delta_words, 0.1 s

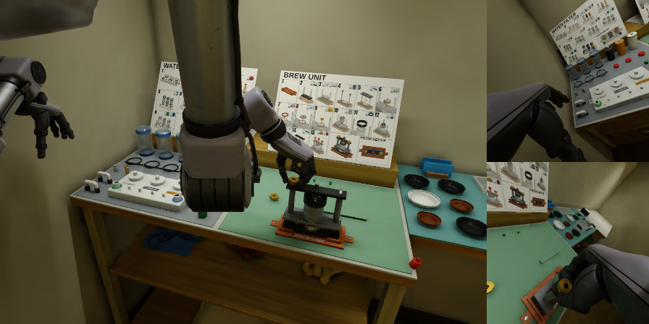R 133 412 690, 0 100 0, 100 0 -2, 22, tips 15 28 125, 22 66 126, 5 64 125, -12 43 56, -28 40 51. L -480 333 724, 0 100 0, -3 0 -100, 96, tips 15 12 123, 26 -105 124, 5 -106 125, -16 -106 122, -40 -102 103. Base. Camera 569, 0 47 88, 100 -1 0

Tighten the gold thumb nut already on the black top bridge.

R down 1 near 1 ccw 24 open 1t500499500i500501500m500501500r500500500l500499501 L right 0 B500500500
